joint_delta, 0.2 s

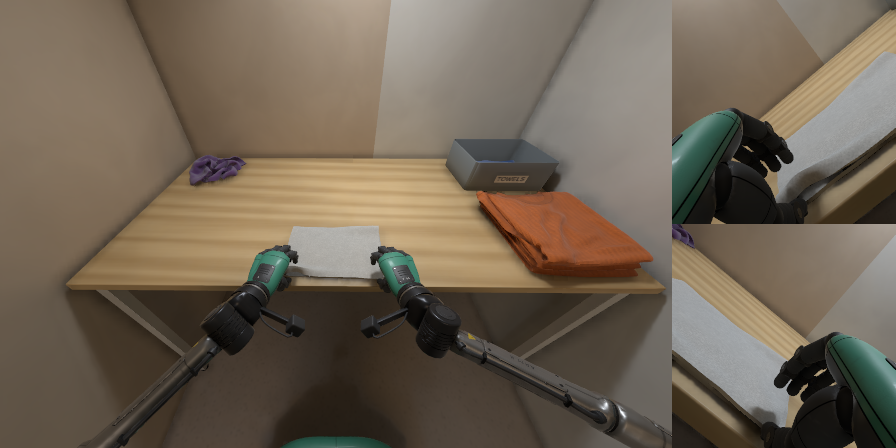R joints 21 50 -52 125 -25 -50 74, 485 -106 39, 55 11 -83, 81 17 56, 34, tips 15 22 124, 21 71 125, 4 72 125, -13 72 122, -28 74 109. L joints 1 36 -29 126 -18 -41 47, 487 116 41, 55 -11 -83, -81 18 -56, 35, tips 15 -22 124, 21 -72 125, 4 -72 125, -12 -72 121, -28 -74 109. Torso joints 244. Base. Head 0 35. Camera 143 0 503, 75 0 -67, 0 -100 0

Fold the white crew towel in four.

R496500502507496488501509t500493500i500507500m500506500r500507500l501506500 L493493501504488494503508t500506500i500494500m500494500r500494500l500494500 B500500500
